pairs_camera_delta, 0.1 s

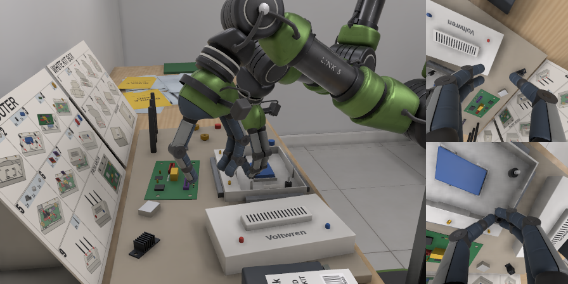R 79 56 827, 11 96 24, 57 13 -81, 1, tips 0 -11 145, 12 5 145, -12 10 146. L -5 41 610, 1 93 38, -86 20 -46, 43, tips 0 31 146, 12 -29 147, -12 -29 146. Base. Camera 435, -1 -93 -38

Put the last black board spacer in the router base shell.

R: position x=+0 y=+6 z=+3 grip=-1 thumb thumb_x=+0 thumb_y=+5 thumb_z=-2 index index_x=+0 index_y=-1 index_z=+0 middle middle_x=+0 middle_y=-6 middle_z=-3 | L: position x=+0 y=+0 z=+0 grip=-1 thumb thumb_x=+0 thumb_y=+0 thumb_z=+0 index index_x=+0 index_y=+0 index_z=+0 middle middle_x=+0 middle_y=+0 middle_z=+0 | base forward=+0 left=+0 turn_left=+0.0
